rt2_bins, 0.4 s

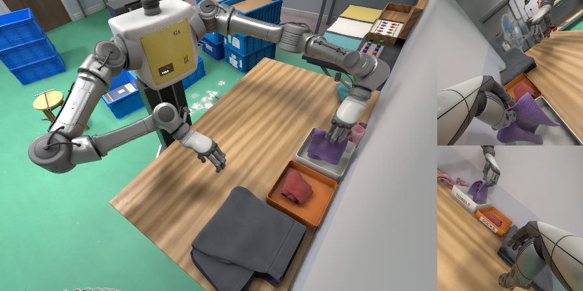R 561 -154 943, 20 7 -98, 92 33 21, 61, tips 12 12 134, 25 89 135, 7 89 135, -11 90 131. L 787 218 976, 2 -8 -100, -24 97 -8, 1, tips 18 -45 133, 25 -63 135, 6 -62 135, -11 -58 131. Base. Camera 955 -396 1601, -51 36 -78, 64 76 -7

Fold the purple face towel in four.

0 128 128 128 128 128 128 105 128 128 128 128 128 128 128 128 128 128 128 128 135 99 151 130 127 126 255 128 128 128 128 128 128 128 128 128 128 128 128 128 128 128
